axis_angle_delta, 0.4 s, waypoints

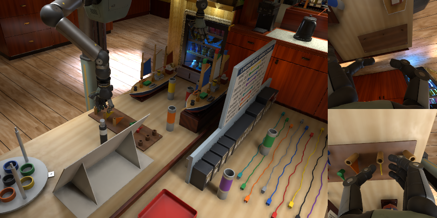R 407 -469 898, 0 0 -100, -99 11 0, 29, tips 0 -24 145, 23 22 147, 0 22 147, -23 22 146. L 581 291 1142, 0 0 -100, -90 43 0, 32, tips 0 26 129, 23 -103 129, 0 -24 131, -23 -103 129. Base. Camera 1226 -1319 1726, -38 72 -57, 86 51 7

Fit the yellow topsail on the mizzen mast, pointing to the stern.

right position: 0.4 0.2 -3.5; rotation: -0.55 -0.12 0.83 0.3; gripper: 2.8; thumb: 0.0 0.0 0.0; index: 0.0 0.0 0.0; middle: 0.0 0.0 0.0; ring: 0.0 0.1 0.0
left position: 0.1 0.0 -0.1; rotation: -0.85 0.52 0.09 0.1; gripper: 3.2; thumb: 0.0 0.0 0.0; middle: 0.0 0.0 0.0; ring: 0.0 0.0 0.0
base: 0.0 0.0 0.0
